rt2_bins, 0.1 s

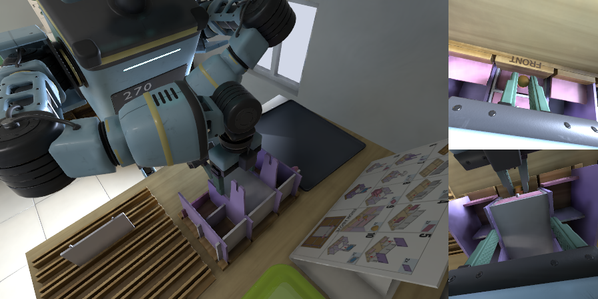R 515 -18 878, 0 0 -100, 0 100 0, 91. L 452 -15 797, 71 -1 -71, 0 100 0, 20. Base. Camera 746 -237 1322, -53 43 -73, 66 75 -4

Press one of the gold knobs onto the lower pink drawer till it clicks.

0 128 128 128 128 128 128 43 130 127 128 128 128 128 255 128 128 128
